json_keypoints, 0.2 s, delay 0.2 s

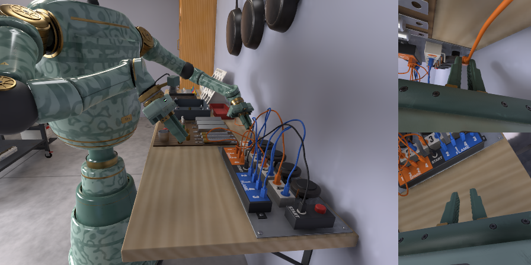R 436 -119 991, 60 13 -79, 21 -98 -1, 21. L 554 373 888, 57 -54 -62, 73 67 8, 12. Base. Camera 688 -641 1214, -34 88 -34, 93 37 3
{"right": {"points": [364.9, -134.7, 1086.2, 432.2, -98.7, 991.4, 440.8, -138.5, 991.2]}, "left": {"points": [486.2, 438.2, 963.2, 565.7, 384.2, 889.6, 542.4, 362.8, 887.0]}, "base": [0.0, 0.0, 0.000]}

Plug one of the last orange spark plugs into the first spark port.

{"right": {"points": [364.9, -134.7, 1086.4, 432.2, -98.9, 991.6, 440.8, -138.2, 991.3]}, "left": {"points": [491.0, 419.5, 988.1, 561.6, 360.3, 910.4, 544.8, 350.9, 905.0]}, "base": [0.1, 0.0, 0.000]}
